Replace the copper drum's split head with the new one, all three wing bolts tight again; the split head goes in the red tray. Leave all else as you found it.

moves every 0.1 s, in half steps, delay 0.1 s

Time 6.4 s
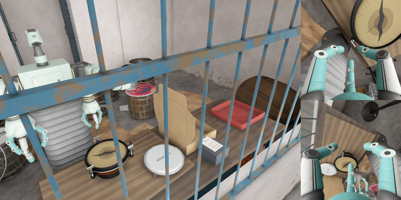C528 R383616380500600500452500588074t500455646i539522647m461522647e317567406 L413649465500600500554500416041t500529647i524486646m475486646e461605513

L495570502
L497558501
L497536501
hold
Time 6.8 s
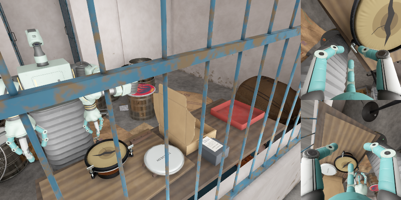C528 R383616380500600500452500588074t500455646i539522647m461522647e317567406 L412660465500600500553500415041t500529647i524486646m475486646e460612514

hold
hold
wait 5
L500508500t500492500i493504500m506503500
L501520498t500488500i490506500m510505500
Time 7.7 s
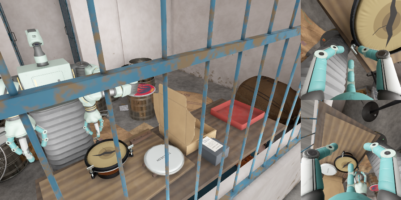C528 R383616380500600500452500588074t500455646i539522647m461522647e317567406 L412661464500600500553500415036t500525647i522487647m477487646e460612514

L501530498m510505500
L500532500t500491496i488507495m512507495
L499532502t500498500i498501500m502501500
L499530502500498500500t500491497i489506495m510506495
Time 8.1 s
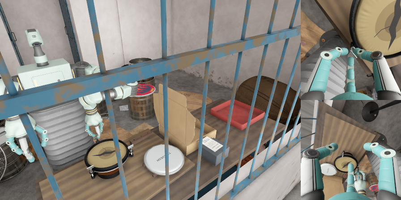C528 R383616380500600500452500588074t500455646i539522647m461522647e317567406 L412667464500600500553500415013t500515644i512493644m488493644e460616515

L496520503501484498500t500482491i479512486m521512486
L495510502500468500500t500498499i497502499m502502499
L492502503500456500500t500506502i509497504m493497504
L492502503500452500500t500507503i511496505m490497505
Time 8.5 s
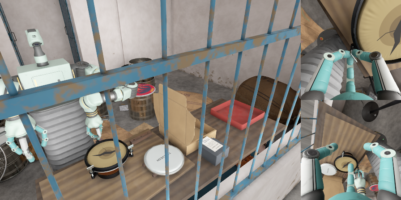C528 R383615380500600500452500588074t500455646i539522647m461522647e317567406 L412669464500600500564500424006t500514645i508495643m492493643e459619515

L492500503500450500500t500506503i508497504m490497505
L493498501500450500500t500502501i503498501m496499502e496506495
L493496501500450500500t500499500m500501500
L494496499500452500500m502501499e496498491
